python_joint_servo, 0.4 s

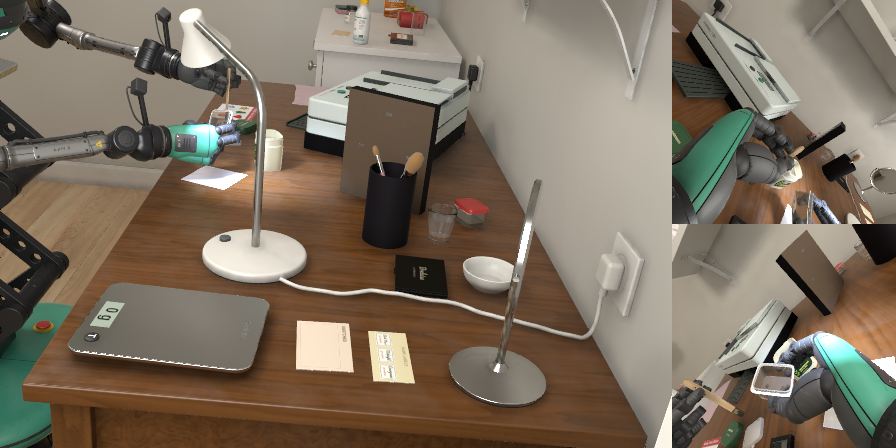R joints 12 22 -38 102 -10 -6 115, 509 44 79, 28 95 -11, 96 -28 2, 32, tips 15 21 124, 24 67 125, 7 68 125, -10 43 56, -22 42 51. L joints -9 46 -12 124 -22 -12 148, 500 164 148, 52 -85 -10, -85 -53 3, 0, tips 15 -42 124, 24 -54 125, 6 -54 125, -11 -43 56, -22 -42 51. Torso joints 220. Base. Camera 737 -1382 529, 1 91 -41, 100 3 9
right.servo_j([0.209, 0.379, -0.656, 1.773, -0.178, -0.099, 2.002])
right.gripper.move(0.032)
right.move_thumb(0.015, 0.021, 0.124)
right.move_index(0.024, 0.067, 0.125)
right.move_middle(0.007, 0.068, 0.125)
right.move_ring(-0.010, 0.043, 0.056)
right.move_little(-0.022, 0.042, 0.051)
left.servo_j([-0.162, 0.807, -0.201, 2.159, -0.386, -0.201, 2.586])
left.gripper.move(0.000)
left.move_thumb(0.015, -0.042, 0.124)
left.move_index(0.024, -0.054, 0.125)
left.move_middle(0.006, -0.054, 0.125)
left.move_ring(-0.011, -0.043, 0.056)
left.move_little(-0.022, -0.042, 0.051)
torso.move(0.220)
base.move(0.000, 0.000, 0.000)

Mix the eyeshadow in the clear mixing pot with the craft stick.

right.servo_j([0.137, 0.231, -0.549, 1.641, -0.158, 0.206, 2.004])
right.gripper.move(0.017)
right.move_thumb(0.016, 0.042, 0.119)
right.move_index(0.023, 0.058, 0.123)
right.move_middle(0.006, 0.059, 0.121)
right.move_ring(-0.010, 0.042, 0.056)
right.move_little(-0.021, 0.042, 0.051)
left.move_thumb(0.015, -0.059, 0.117)
left.move_index(0.022, -0.047, 0.122)
left.move_middle(0.005, -0.046, 0.122)
